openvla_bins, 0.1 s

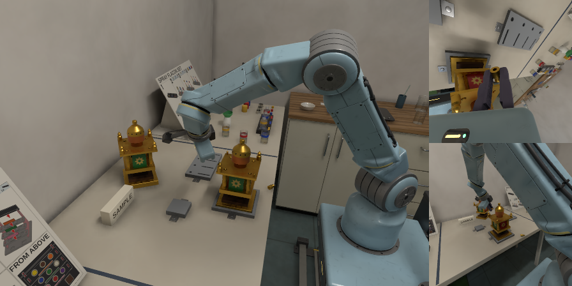R -39 24 881, 4 58 81, -33 -76 56, 13. Base. Camera 590, 3 -89 -46

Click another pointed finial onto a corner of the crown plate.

135 118 117 145 123 107 0 128 128 128
